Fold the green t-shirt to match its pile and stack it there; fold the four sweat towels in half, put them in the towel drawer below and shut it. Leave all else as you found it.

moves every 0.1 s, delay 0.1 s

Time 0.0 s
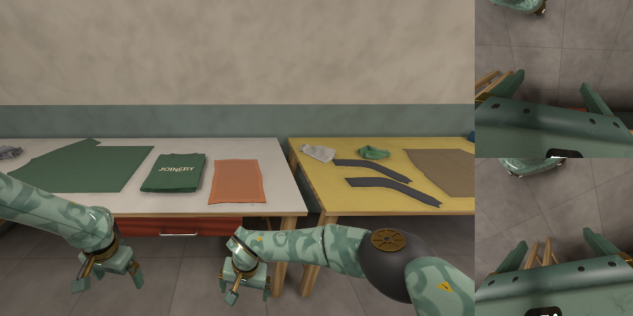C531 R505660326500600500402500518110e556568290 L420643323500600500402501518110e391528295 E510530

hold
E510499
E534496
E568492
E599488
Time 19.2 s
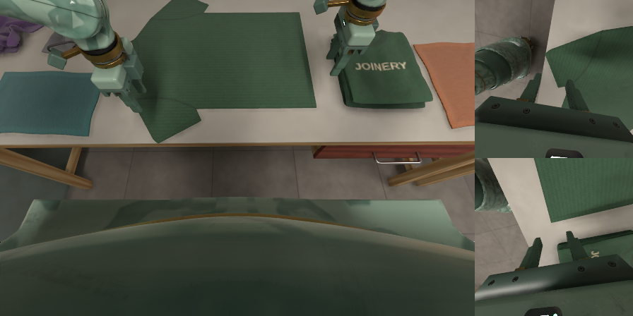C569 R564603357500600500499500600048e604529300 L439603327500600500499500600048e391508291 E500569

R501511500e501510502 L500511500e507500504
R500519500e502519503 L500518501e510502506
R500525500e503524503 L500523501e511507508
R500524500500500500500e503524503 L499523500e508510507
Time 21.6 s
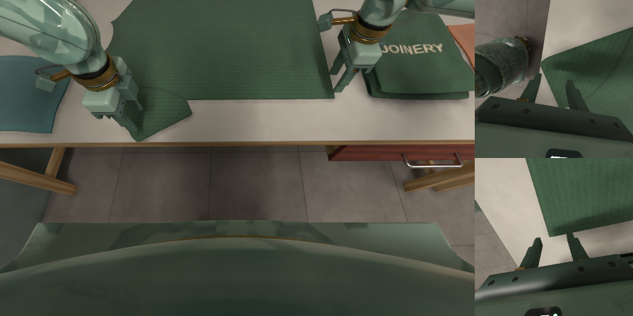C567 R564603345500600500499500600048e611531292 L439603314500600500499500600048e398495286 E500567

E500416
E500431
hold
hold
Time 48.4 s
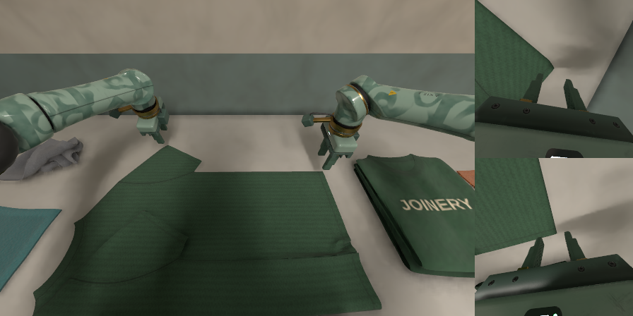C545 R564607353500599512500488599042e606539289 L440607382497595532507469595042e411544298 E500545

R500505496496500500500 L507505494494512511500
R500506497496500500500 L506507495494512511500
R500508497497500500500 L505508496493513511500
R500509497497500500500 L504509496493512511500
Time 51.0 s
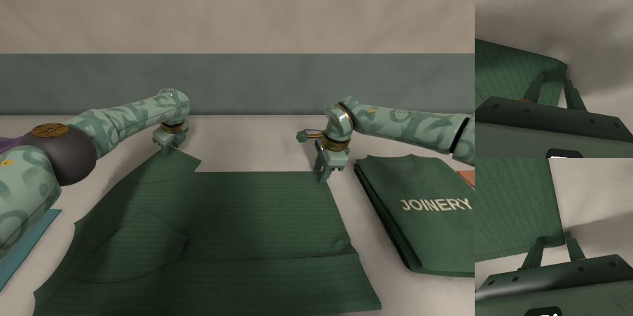C545 R564622351500600500500500600042e601546293 L443622378471594518552500585042e433553302 E500545

hold
hold
L500501500
L500502500
L500502500
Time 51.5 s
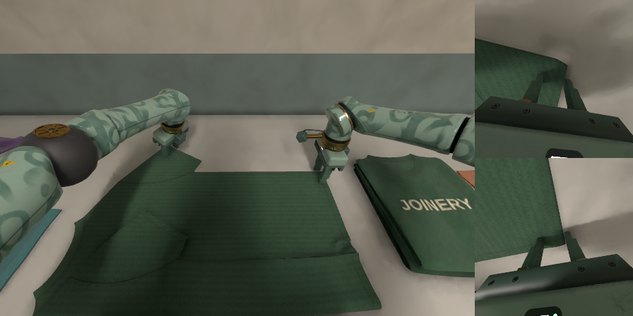C545 R564622351500600500500500600042e601546293 L443622378471594518552500585042e434553302 E500545

hold
hold
R499501499500500500497 L500502499500500500497
L500502498
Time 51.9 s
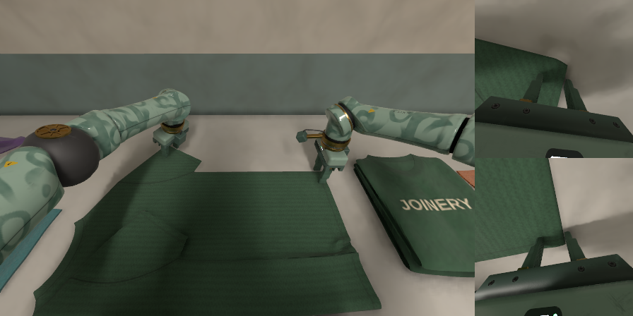C545 R564622351500600500500500600042e601546293 L443622378470594518552500585042e434553303 E500545

R500501500500500500497 L499502498500500499497
R500501500 L499502498
R500501500500500500497 L499502498500500500497
hold
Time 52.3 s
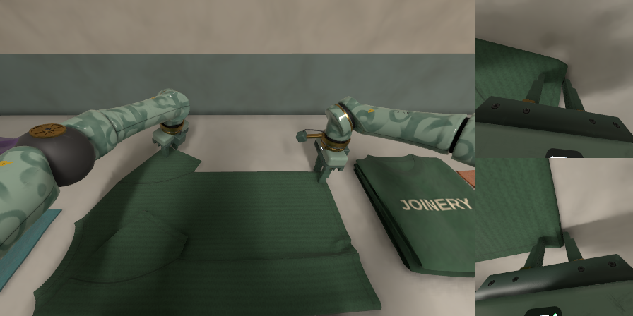C545 R564622351500600500500500600034e601546293 L443622378471594518552500585034e432553302 E500545

R500501500500500500497 L499502499500500500497
L498502498
R500501500500500500497 L498502498500500500497
hold
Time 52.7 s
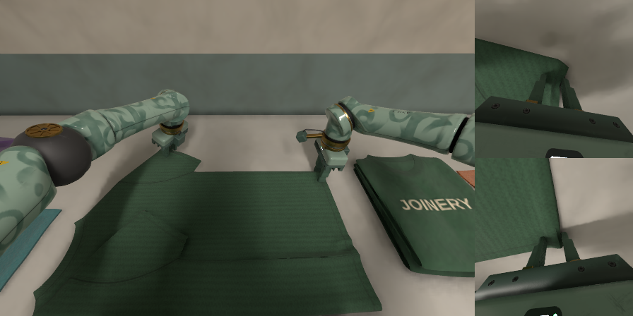C545 R564622351500600500500500600028e601546293 L442622377470594518552501585028e431553302 E500545

R500501500500500500497 L499502498500500499497
hold
R500501500501499500497 L498502498501500500497
hold
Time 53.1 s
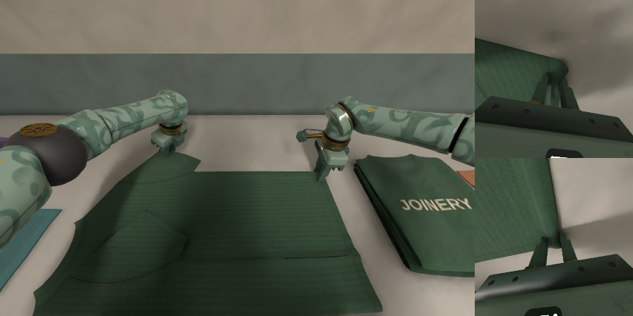C545 R564622351500600500500500600022e601546293 L442622377471594518552500585021e430552302 E500545

R500501499500500500497 L499502498500500500497
L499502498
R500501500500500500497 L499502499500500500497
hold
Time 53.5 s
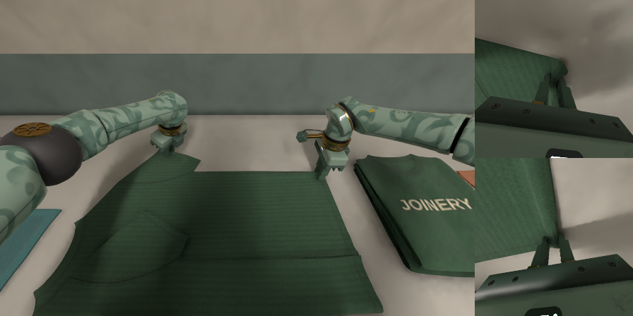C545 R564622351500600500500500600019e601546293 L442622376471594518552500585018e428552302 E500545

R500501500500500500497 L499502500500500499497
hold
R500501500500500500497 L499502500500500500497
hold
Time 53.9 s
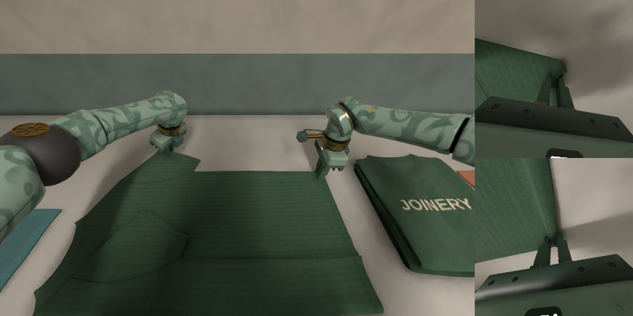C545 R564622351500600500500500600012e601546293 L442622376471594518552500585010e427552302 E500545

R500501500500500500497 L500502500500500500497
hold
R500501500500500500497
hold
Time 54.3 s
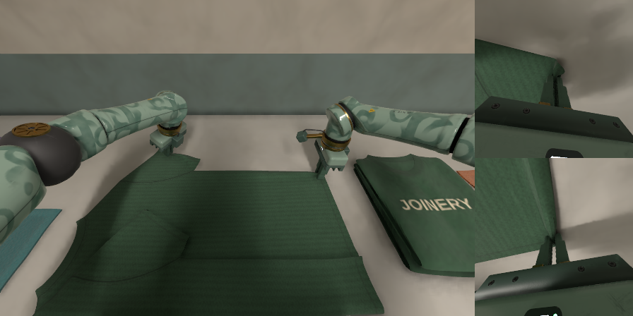C545 R564622351500600500500500600004e601546293 L442622376471594518552500585005e428552302 E500545

hold
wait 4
R500497498 L500496497500498498500
R500493496 L500488493501496496500e481487498
R500489494501500500500 L500479487502495495495e472480496
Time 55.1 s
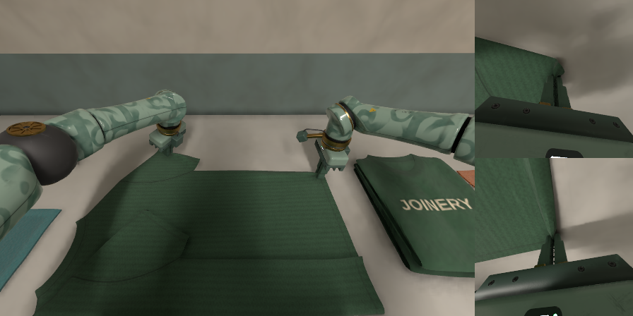C545 R564621350500600500500500600004e601546292 L442621375472594517551499586004e426551301 E500545

R500486492502500500500 L500474482501494495500
R500486491502500500500 L500472480501494495500
R500488492502500500500 L501474479501494495500
R500489492502500500500 L501475478501493495500
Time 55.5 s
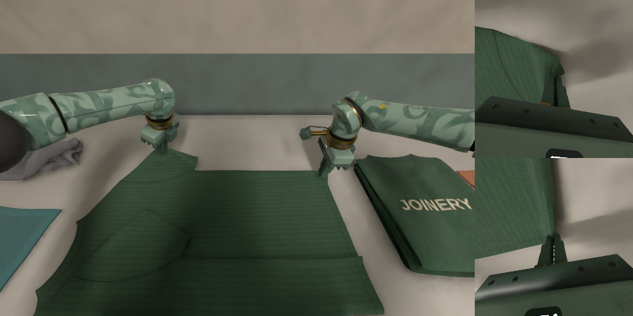C545 R564616348500600502500498600004e605543290 L442610368477596518543493590003e414543299 E500545

R500489490502500500500 L500475477501493495500
R500489490502500500500 L500475476501493495500
R500490490502500500500 L501477475501493495500
R500492490502500500500 L501479474501493495500
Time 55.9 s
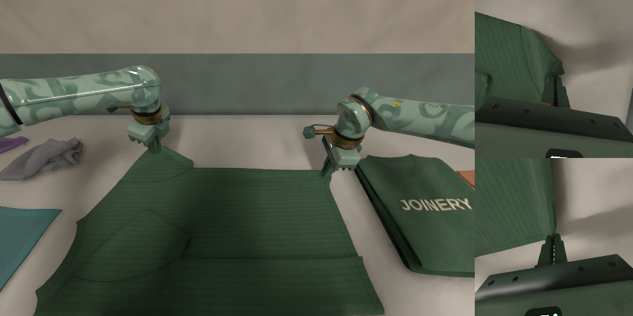C545 R564612344500600506500494600004e609540287 L442601359482597519535489593003e403536295 E500545

R500492490503500500500 L501480474501492496500
R500492489504500500500 L500480473500491495500
R500493488504500500500 L500481472499491495500e484484486
R500494487504500500500 L501483471499491495500e485485486
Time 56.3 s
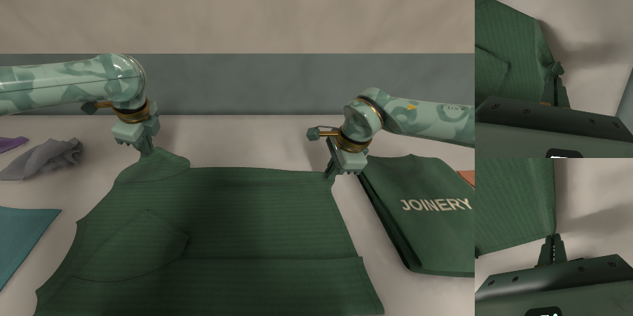C545 R564608339500599511500489599004e614538283 L442591346487597518521485597003e395530289 E500545

R500494487504500500500 L501484470500491495500e485487485
R501494487504500500500 L501484470500491495500
R500494487504500500500 L501485470500491495500
R500497489504500500500 L500489475499493496500
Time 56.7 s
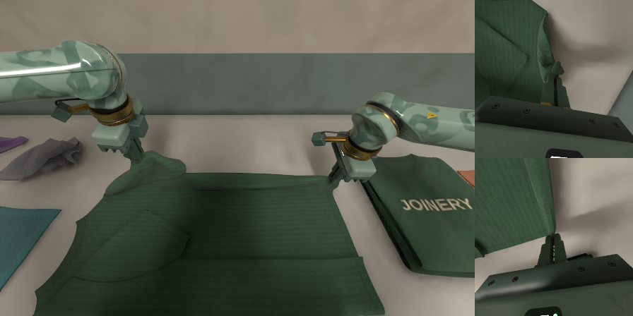C545 R564605334500598518500482598004e618537279 L442584333492598517507483598003e388524282 E500545

R500498492 L500493483499495497500
R500499495501500500500 L500496491
L500498497
hold
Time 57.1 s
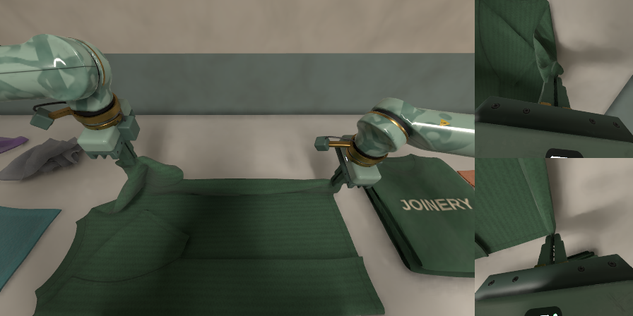C545 R564604331500598521500479598004e621537276 L442581327494598516501484599003e384522277 E500545

R500500500
hold
hold
hold
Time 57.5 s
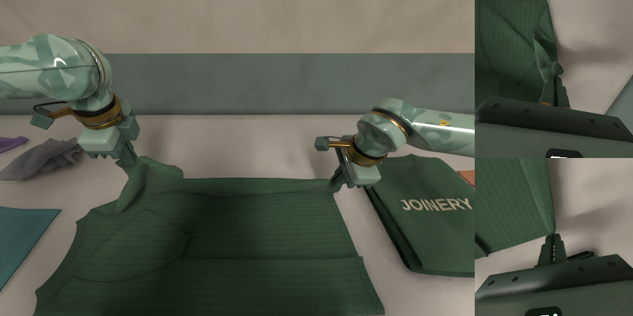C545 R564604331500598521500479598004e621537276 L442581327494599516501484599003e384522277 E500545

R500500501 L500500501 B499500500
R500500503 L500500503 B497500500
R500499504 L500499504 B495500500
R500499506 L500498505 B494500500
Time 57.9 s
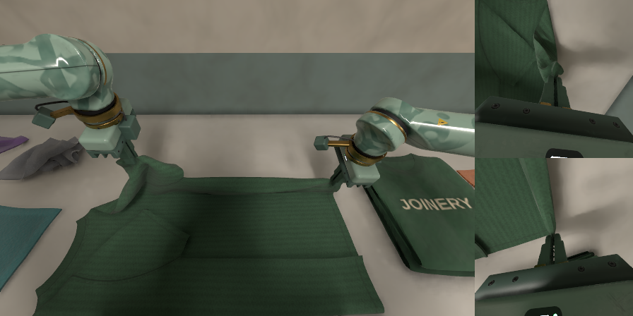C545 R564605332500598521500479598004e620537276 L442582328494599516501484599003e384522278 E500545

R500499508 L499499507 B492500499
R499500509 L499500509 B491500499
R499499510 L499499510 B489500500
R500499511 L500499511 B488500500
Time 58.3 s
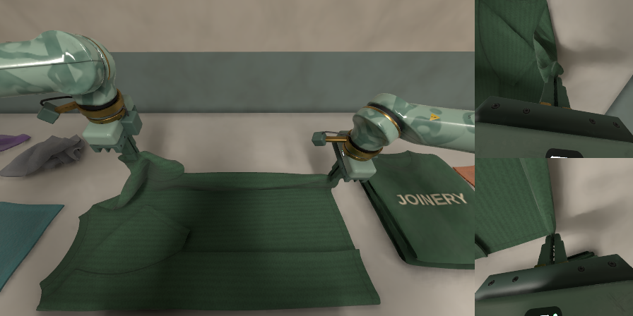C545 R564605335500598521500479598004e619537278 L441582331494599516501484599003e385522279 E500545

R500499513 L500499512 B487500499
R500499514 L499499514501499500500 B486500499
R500499515 L499500515 B485500500
R499499515 L499499514 B484500500
